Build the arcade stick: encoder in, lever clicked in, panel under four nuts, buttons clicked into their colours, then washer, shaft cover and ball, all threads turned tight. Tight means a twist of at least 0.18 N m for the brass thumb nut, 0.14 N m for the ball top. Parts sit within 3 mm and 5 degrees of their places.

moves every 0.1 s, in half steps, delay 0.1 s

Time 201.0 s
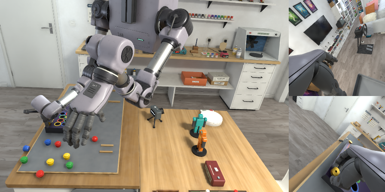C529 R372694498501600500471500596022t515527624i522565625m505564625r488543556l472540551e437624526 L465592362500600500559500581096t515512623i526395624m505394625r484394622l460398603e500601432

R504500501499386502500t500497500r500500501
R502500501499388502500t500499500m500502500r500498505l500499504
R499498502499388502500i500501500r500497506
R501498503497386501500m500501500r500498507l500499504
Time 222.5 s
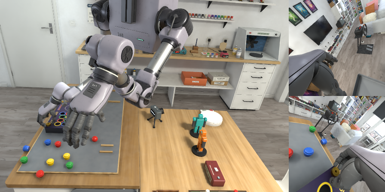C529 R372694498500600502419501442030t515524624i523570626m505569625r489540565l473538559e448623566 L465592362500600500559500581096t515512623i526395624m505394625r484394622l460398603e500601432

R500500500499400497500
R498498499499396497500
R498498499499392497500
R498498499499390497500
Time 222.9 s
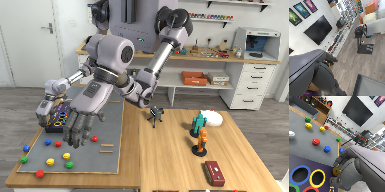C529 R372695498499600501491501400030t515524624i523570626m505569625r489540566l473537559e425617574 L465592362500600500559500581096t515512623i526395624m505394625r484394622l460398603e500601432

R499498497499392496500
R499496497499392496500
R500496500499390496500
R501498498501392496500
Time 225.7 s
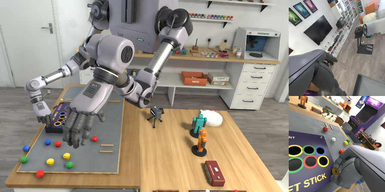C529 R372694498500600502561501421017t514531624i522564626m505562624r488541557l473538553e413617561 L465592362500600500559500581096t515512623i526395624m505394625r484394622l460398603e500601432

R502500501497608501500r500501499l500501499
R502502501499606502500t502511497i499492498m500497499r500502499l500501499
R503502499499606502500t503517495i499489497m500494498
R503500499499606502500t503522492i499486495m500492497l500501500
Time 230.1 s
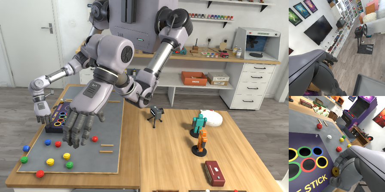C529 R372694498498600499571501430030t515524624i522569626m505569625r489540566l473538559e412617558 L465592362500600500559500581096t515512623i526395624m505394625r484394622l460398603e500601432

R501500498503390497500
R499498497503394499500
R503498499503394499500
R503498499503392499500
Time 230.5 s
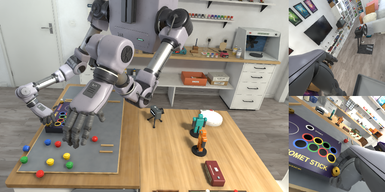C529 R371695498499600499600501493030t515524624i522569626m505569625r489540566l473538559e409616540 L465592362500600500559500581096t515512623i526395624m505394625r484394622l460398603e500601432

R501496496503390499500
R501496496504418499500
R503498499504464499500
hold
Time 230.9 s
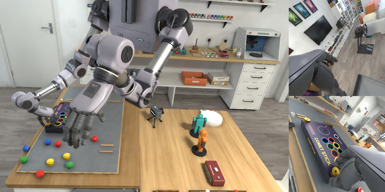C529 R372694498500600499583501555030t515524624i522569626m505569625r489540566l473538559e413616523 L465591362500600500559500581096t515512623i526395624m505394625r484394622l460398603e500601432

hold
hold
hold
Rt500502500i500497500m500498500
Rt500505500i499494500m500496500
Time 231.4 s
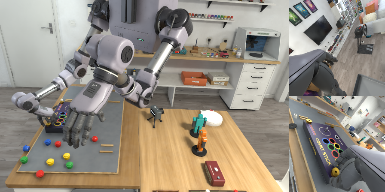C529 R372694498500600500583500556030t515524624i522569626m505569625r489540566l473538559e413615522 L465592362500600500559500581096t515512623i526395624m505394625r484394622l460398603e500601432

Ri499494500m500496500
R500500500500502500500t500504500i499495499m500496500
Rt500499500i500498499m500496500
Rt500501499i500498499m500501500
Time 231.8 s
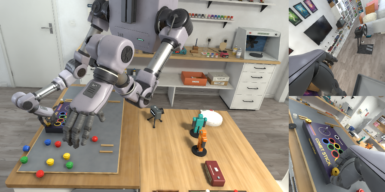C529 R372694498500600500583500555021t515528625i522564626m505564625r489540566l473538559e413615522 L465592362500600500559500581096t515512623i526395624m505394625r484394622l460398603e500601432

R501500498500502500500t501506498i500496499m500499499r500500499l500500499
R501500498500506500500t501506499r500500497l500500497
R500500500500522500500
R500500500500546500500r500500497l500500498
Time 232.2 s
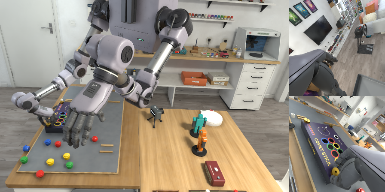C529 R372694498500600500586500552020t515529624i522563625m505564625r489540564l473538557e413615522 L465592362500600500559500581096t515512623i526395624m505394625r484394622l460398603e500601432

R500500500498574499500t500505499r500500497l500500498
R500500500498596499500i500496499
R500500500498606499500t500505499m500498499r500501498l500501498
R500500500498610499500t501506499i500495499m500497499r500501498l500501498
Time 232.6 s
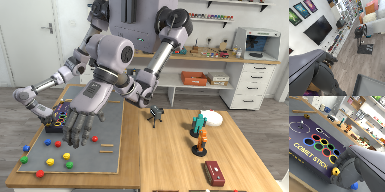C529 R372694498500600501600501495019t515530624i522563625m505564625r489540560l473538555e409616532 L465592362500600500559500581096t515512623i526395624m505394625r484394622l460398603e500601432

R500500500498608499500t501507498r500501498l500501498
R500498500498610499500r500501498l500501498
R499500497497606501500r500501498l500501498
R498500499497610501500r500501498
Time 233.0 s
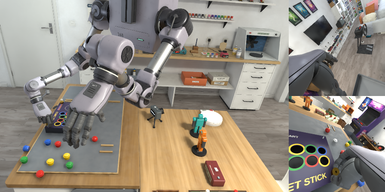C529 R372694498500600501558501419018t515530624i522563625m505564625r488542557l472540552e414617562 L465592362500600500559500581096t515512623i526395624m505394625r484394622l460398603e500601432

R500500500497610501500
R500500500499608502500
R498500499499608502500
R498500499499606502500
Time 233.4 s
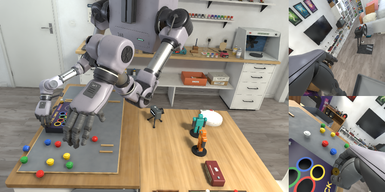C529 R372694498501600500480501402018t515530624i522563625m505564625r488543556l472540551e429618575 L465592362500600500559500581096t515512623i526395624m505394625r484394622l460398603e500601432

R498500499501600503500
R500500500501602503500
R500500500501604503500
R500500500501604503500
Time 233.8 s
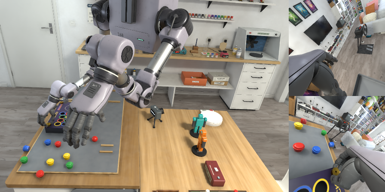C529 R372694498501600500424501435019t515530624i522563626m505564625r488543556l472540551e444622570 L465591362500600500559500581096t515512623i526395624m505394625r484394622l460398603e500601432

R498500499502606501500
R498500499502608501500
R499500502502608501500
R499500502502610501500t502505499
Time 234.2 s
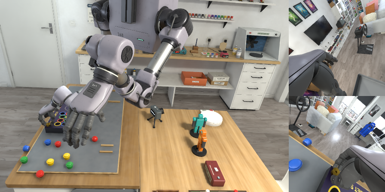C529 R372694497501600499402501519019t514530624i522563625m505565625r488543556l472540551e452626550 L465591362500600500559500581096t515512623i526395624m505394625r484394622l460398603e500601432

R499500502502608501500t502503500i500497499
R499500502503608499500i500496499r500500501l500500501
R500500500503592499500t503506499
R500498500503570499500t502508498
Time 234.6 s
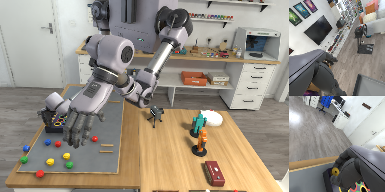C529 R372694498500600499436500577019t515529624i522563625m505564624r488543557l472540552e447626536 L465592362500600500559500581096t515512623i526395624m505394625r484394622l460398603e500601432

R502500501501540498500t501506498l500500499
R502500501501516498500t501504499
Rt501505499l500499500
Rt501506499l500500501
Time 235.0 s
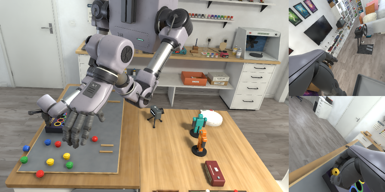C529 R372694498500600500458500591019t515529624i522563626m505564625r488543557l472539552e440624528 L465591362500600500559500581096t515512623i526395624m505394625r484394622l460398603e500601432

Rl500501500
Rt501503499i500498499m500499499l500501500
R502502501500496500500t500499500i500499500m500501500l500500499
R502502501500466500500i500501500
R503502499498422499500t500499500m500501500
R504502501498396499500t500499500i500501500m500501500
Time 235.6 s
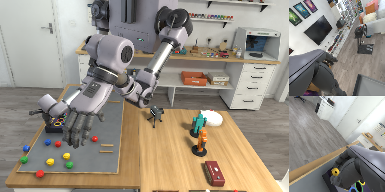C529 R372694498500600500449500586021t515528624i522564626m505565625r488543557l472540551e442625530 L465591362500600500559500581096t515512623i526395624m505394625r484394622l460398603e500601432

R502500501500390500500t500498500i500502500m500502500
R500498500499390502500t500497500i500503500m500503500
R500500500497388501500i500503500m500502500
R499500502497388501500r500500501l500499501
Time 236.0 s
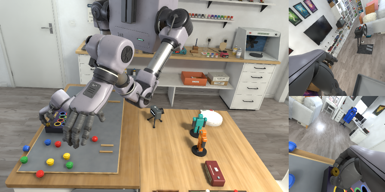C529 R372694498501600501403500525026t515526624i522567626m505567625r488543557l472540551e452626548 L465591362500600500559500581096t515512623i526395624m505394625r484394622l460398603e500601432

R498498499497388501500i500502500r500498504l500499504
R500496500497392501500m500501500r500498506l500499504
R500498500498396499500i500500499l500499505
R497498501498398499500r500499504l500499504
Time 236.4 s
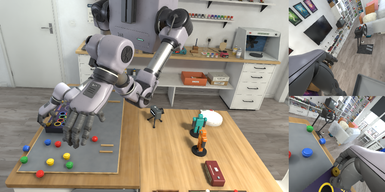C529 R373695498500600501415501447029t515525624i522570626m505568625r489541561l473539554e448624565 L465592362500600500559500581096t515512623i526395624m505394625r484394622l460398603e500601432

R496496501498396499500m500501501l500499503
R498496499498398499500r500500502l500500502
R499496497496392499500
R498496499497390497500r500500501l500500501
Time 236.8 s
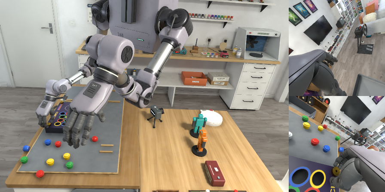C529 R372695498499600502485501401030t515525624i523570625m505570625r489540565l473538559e426618574 L465592362500600500559500581096t515512623i526395624m505394625r484394622l460398603e500601432

R498496499499388497500
R497496497498404499500
R499496497496446499500
R500498500
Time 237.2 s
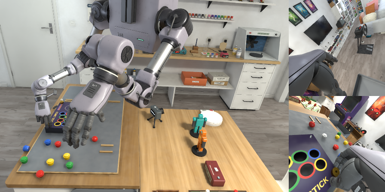C529 R372695498499600500550501413030t515525624i523570625m505570626r489540566l473538559e415616565 L465591362500600500559500581096t515512623i526395624m505394625r484394622l460398603e500601432

R499500502501498498500
R499498497
hold
Rt500502500i500498500m500497500
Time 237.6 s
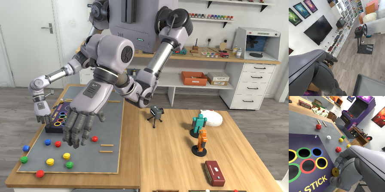C529 R372694498500600500556500417030t515525624i523570625m505570626r489540566l473538559e414616563 L465591362500600500559500581096t515512623i526395624m505394625r484394622l460398603e500601432

Rt500504500i500496500m500494500
Rt500504500
R498500499500502500500t500504500i500496500m500494499
Rt500504500i500496500m500494499
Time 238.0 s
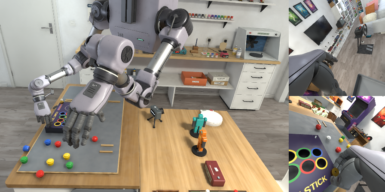C529 R372694498500600500556500417022t515528624i522566625m505564626r489540566l473538559e414616563 L465592362500600500559500581096t515512623i526395624m505394625r484394622l460398603e500601432

Rt500499500i500496500m500499500
R499500502500502500500t501516495i499493498m500493497r500500499l500500499
Rt504537483i499483493m500483491r500500497l500500498
R500500500500504500500t507546474i498477490m500477487l500500497
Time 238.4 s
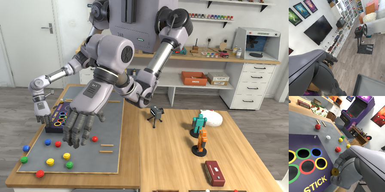C529 R372694498500600500555500417019t515529624i522564625m505563625r489540566l473538559e414616564 L465591362500600500559500581096t515512623i526395624m505394625r484394622l460398603e500601432

R500500500500508500500t505538481i498481492m500480490r500500497
R501498498500512500500r500500497l500500498
R501498498500514500500l500500498
R501500498500512500500t507540479i498480492m500479489r500500497l500500498
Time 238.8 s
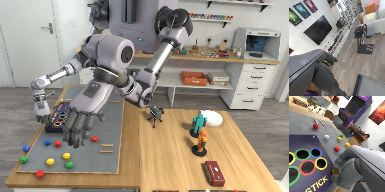C529 R372694498500600500549500413016t513532624i522563625m505562625r489540561l473538556e415616566 L465592362500600500559500581096t515512623i526395624m505394625r484394622l460398603e500601432

R499500497500512500500t508537481i499482493m500480490l500500498
R499498497499514502500t509542476i498479491m500478488r500501497l500501498
R499498497499514502500t510546472i498476489m500475486l500501498
R499498497500514500500t511550467i498473487m500473484r500501498l500501498
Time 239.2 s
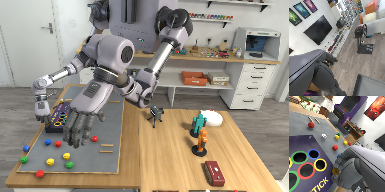C529 R372694498500600500540500409015t512532623i522563625m505562625r488541558l473538553e417616568 L465592362500600500559500581096t515512623i526395624m505394625r484394622l460398603e500601432

R499498497500514500500r500501499
R499498497500514500500t513549467r500501499l500501499
R499498497500514500500r500501499
R499498497500514500500
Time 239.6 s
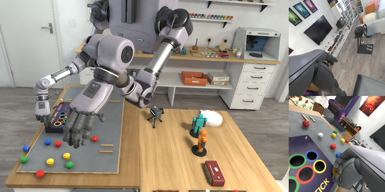C529 R372694498500600500531500405015t511532623i522563625m505562625r488542556l472539551e418616570 L465592362500600500559500581096t515512623i526395624m505394625r484394622l460398603e500601432

R499498497500514500500
R501498498500514500500
R501498498499514502500
R501498498499514502500t515549466l500501500
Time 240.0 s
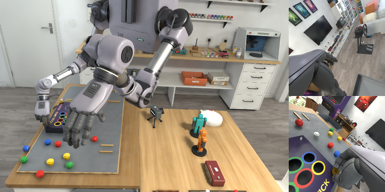C529 R372694498501600500522500403014t510533623i522563625m505561625r488543556l472540551e419616571 L465592362500600500559500581096t515512623i526395624m505394625r484394622l460398603e500601432

R501498498500514500500
R501498498500514500500
R501498498500514500500
R501498498500514500500
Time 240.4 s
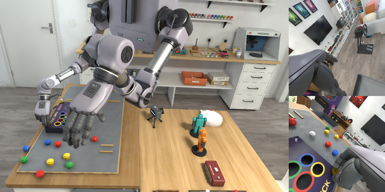C529 R372694498500600500511500401014t511533623i522563625m505561625r488543556l472540551e422617573 L465592362500600500559500581096t515512623i526395624m505394625r484394622l460398603e500601432

R503498499500514500500
R503498499500514500500t516549467
R501498498500514500500
R503498499500516500500
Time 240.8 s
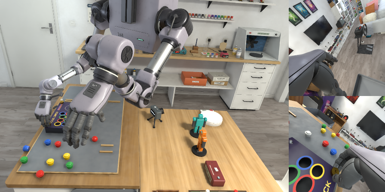C529 R372694498500600500502500400014t512532623i522563625m505561625r488543556l472541551e424617574 L465592362500600500559500581096t515512623i526395624m505394625r484394622l460398603e500601432

R503498499500516500500
R503498499500514500500
R503498499500514500500
R503498499500514500500
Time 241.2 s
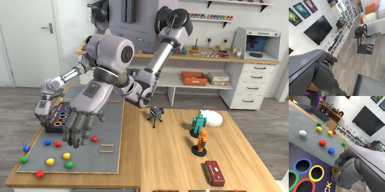C529 R372694498500600500493500400014t513532623i522563625m505560625r488543556l472541551e426617575 L465592362500600500559500581096t515512623i526395624m505394625r484394622l460398603e500601432

hold
hold
R503498499500508500500t515550466i498472487m500475485
R503498497500514500500
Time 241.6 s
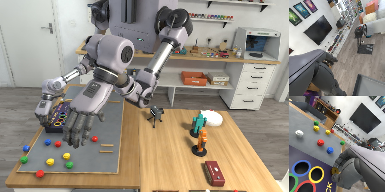C529 R372694498500600500487500401014t513532623i522563625m505560625r488543556l472541551e428618575 L465592362500600500559500581096t515512623i526395624m505394625r484394622l460398603e500601432

R503498497500518500500
R503498497500518500500
hold
hold
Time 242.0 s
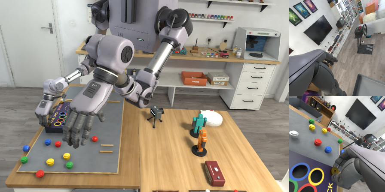C529 R372694498500600500476500403014t513532623i522563625m505560625r488543556l472541551e430618575 L465592362500600500559500581096t515512623i526395624m505394625r484394622l460398603e500601432

hold
R503498497500510500500
R503498497500516500500
R503498497500518500500
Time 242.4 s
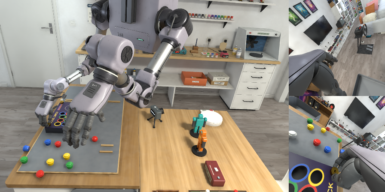C529 R372694498500600500474500404014t513532623i522563625m505560625r488543556l472541551e431619575 L465592362500600500559500581096t515512623i526395624m505394625r484394622l460398603e500601432

R503498497500518500500
R503498497500512500500
hold
hold
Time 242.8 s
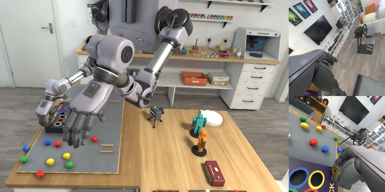C529 R372694498500600500464500407014t513532623i522563625m505560625r488543556l472541551e434619574 L465592362500600500559500581096t515512623i526395624m505394625r484394622l460398603e500601432

R503500497500510500500t516550465i498472486
R503500497500516500500
R505498497500518500500
R506498496501518498500
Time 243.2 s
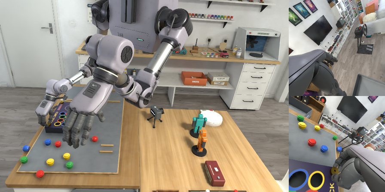C529 R371694498499600500460500408014t514532623i522563625m505559625r488543556l472541551e435620574 L465592362500600500559500581096t515512623i526395624m505394625r484394622l460398603e500601432

R506498494499514497500t515549466i498470485m500478486
Ri498468484m500485490
hold
Rt510545469m500498500
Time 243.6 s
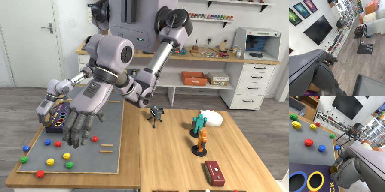C529 R371694499500600500452500412002t520536622i522566625m505540613r488543556l472541551e437620574 L465592363500600500559500581096t515512623i526395624m505394625r484394622l460398603e500601432

Rt507543471m500501502
R506498489500500500500
R505498491m500500499
Rt507545470i497462482m500494498
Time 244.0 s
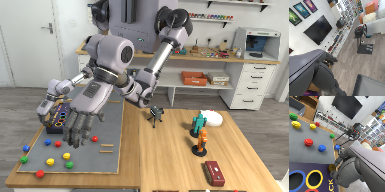C529 R372694499499600500452500412000t521538622i522566625m505540615r488543556l472541551e438620574 L465592363500600500559500581096t515512623i526395624m505394625r484394622l460398603e500601432

hold
hold
Rt504535474i497469486m500497499
R508504501t503530478i498470486
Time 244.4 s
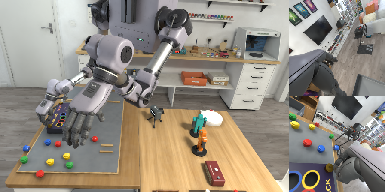C529 R371694498499600500452499412000t520555616i522559624m505535613r488543556l472541551e437620573 L465592362500600500559500581096t515512623i526395624m505394625r484394622l460398603e500601432

R502504507t501517489i498480491m500507504r500500502l500499501
R499504510t499487504i500499498m500524510r500498506l501498505
R499504510t498465508i501513500m500536511r500499507l500499506
Rt498465507i501514500m500528508r500499506l500499505
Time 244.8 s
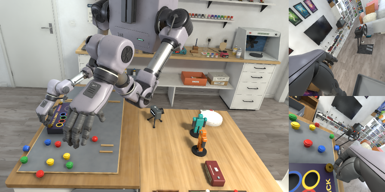C529 R371694499500600500452500412000t517554617i522560625m505542617r488542558l472539553e437620574 L465592362500600500559500581096t515512623i526395624m505394625r484394622l460398603e500601432

Rt498475504i501512501m500518503r500499505l500499504
hold
hold
hold
